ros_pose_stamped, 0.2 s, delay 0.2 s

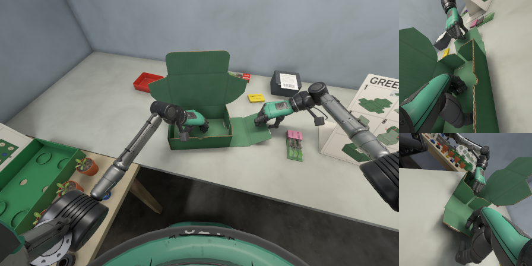R 525 -253 29, 3 18 -98, 0 98 18, 21, tips 17 17 106, 18 62 108, 6 43 74, -10 40 67, -21 39 60. L 492 27 17, 6 3 -100, -51 86 -1, 56, tips 14 -13 124, 21 -84 125, 4 -82 125, -12 -83 121, -28 -86 109. Base. Head 1 51. Camera 102 1 569, 58 2 -81, 2 -100 0
right_pose: {position: {x: 0.5254, y: -0.2528, z: 0.0286}, orientation: {x: 0.003, y: 0.996, z: 0.091, w: 0.013}}
right_gripper: {position: 0.0206}
right_thumb: {thumb_x: 0.0165, thumb_y: 0.0172, thumb_z: 0.1064}
right_index: {index_x: 0.0181, index_y: 0.0624, index_z: 0.1082}
right_middle: {middle_x: 0.0059, middle_y: 0.0432, middle_z: 0.0740}
right_ring: {ring_x: -0.0099, ring_y: 0.0403, ring_z: 0.0666}
right_little: {little_x: -0.0213, little_y: 0.0393, little_z: 0.0597}
left_pose: {position: {x: 0.4919, y: 0.0273, z: 0.0170}, orientation: {x: -0.262, y: 0.964, z: 0.006, w: 0.035}}
left_gripper: {position: 0.0556}
left_thumb: {thumb_x: 0.0143, thumb_y: -0.0127, thumb_z: 0.1236}
left_index: {index_x: 0.0205, index_y: -0.0843, index_z: 0.1247}
left_middle: {middle_x: 0.0037, middle_y: -0.0822, middle_z: 0.1251}
left_ring: {ring_x: -0.0121, ring_y: -0.0834, ring_z: 0.1213}
left_little: {little_x: -0.0277, little_y: -0.0856, little_z: 0.1093}
base: {forward: 0.0000, left: 0.0000, turn_left: 0.000}
head: {pan: 0.024, tilt: 0.886}

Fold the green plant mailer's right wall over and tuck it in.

right_pose: {position: {x: 0.5268, y: -0.2527, z: 0.0273}, orientation: {x: 0.004, y: 0.996, z: 0.090, w: 0.012}}
right_gripper: {position: 0.0167}
right_thumb: {thumb_x: 0.0164, thumb_y: 0.0171, thumb_z: 0.1071}
right_index: {index_x: 0.0184, index_y: 0.0534, index_z: 0.1083}
right_middle: {middle_x: 0.0058, middle_y: 0.0433, middle_z: 0.0741}
right_ring: {ring_x: -0.0100, ring_y: 0.0403, ring_z: 0.0667}
right_little: {little_x: -0.0211, little_y: 0.0393, little_z: 0.0596}
left_pose: {position: {x: 0.4897, y: 0.0313, z: 0.0024}, orientation: {x: -0.262, y: 0.964, z: 0.012, w: 0.031}}
left_gripper: {position: 0.0560}
left_thumb: {thumb_x: 0.0154, thumb_y: -0.0121, thumb_z: 0.1246}
left_index: {index_x: 0.0206, index_y: -0.0819, index_z: 0.1260}
left_middle: {middle_x: 0.0037, middle_y: -0.0823, middle_z: 0.1251}
left_ring: {ring_x: -0.0121, ring_y: -0.0835, ring_z: 0.1213}
base: {forward: 0.0000, left: 0.0000, turn_left: 0.001}
